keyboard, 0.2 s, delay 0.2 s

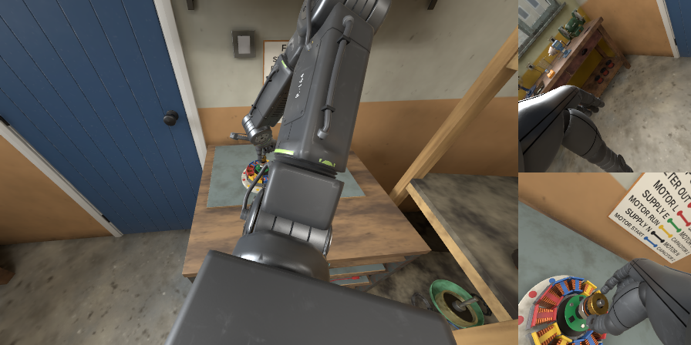R 14 427 545, 0 100 0, 32 0 95, 22, tips 13 15 105, 13 63 106, 6 37 61, -9 34 54, -18 33 48. L -505 339 -221, 0 100 0, 97 0 -26, 81, tips 13 10 103, 18 -89 104, 3 -90 105, -11 -90 102, -24 -88 86. Base. Head -75 43. Camera 1406, 0 68 73, 100 0 0

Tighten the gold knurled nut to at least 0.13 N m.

R> d1 r1 q22 little -1 0 1
